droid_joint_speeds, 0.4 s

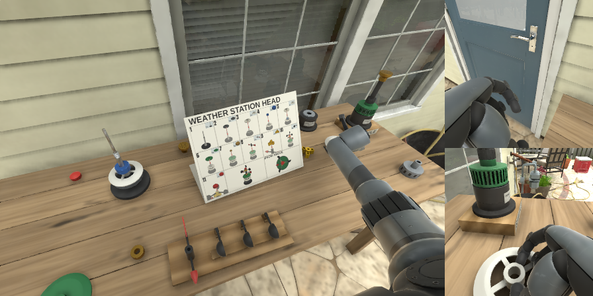R joints 25 43 -5 41 7 -42 109, 610 -707 782, 57 -1 -82, -13 -99 -8, 12, tips 17 25 108, 26 65 109, 6 44 66, -13 41 58. L joints -40 66 58 105 82 -68 50, 396 655 1085, 40 -41 -82, -61 -79 10, 24, tips 17 -18 107, 26 -74 109, 6 -43 75, -13 -40 67. Torso joints 643. Base. Head -17 44. Camera 129 -24 1402, 69 -21 -70, -29 -96 0

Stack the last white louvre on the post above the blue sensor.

[-0.52, 0.26, 0.18, 1.05, 0.45, -0.36, -0.39, 1.00, 0.000, 0.000, 0.000, 0.000, 0.000, 0.000, 0.000, 0.003, -0.004, 0.000, 0.003, -0.002, 0.00, 0.00, 0.00, 0.00, 0.00, 0.00, 0.00, 0.75, 0.000, 0.000, 0.000, 0.000, 0.000, 0.000, 0.000, 0.000, 0.000, 0.000, 0.000, 0.000, -0.001, 0.000, 0.000, 0.000, 0.00, 0.00]
